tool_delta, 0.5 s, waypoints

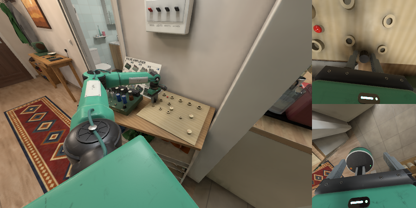R 506 316 73, 0 100 0, 62 0 -79, 110. L -13 540 690, 0 100 0, -65 0 -76, 38. Base. Head 52 40. Camera 566, 0 64 76, 100 0 0

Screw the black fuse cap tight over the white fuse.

L500499491500500500462 B500500500
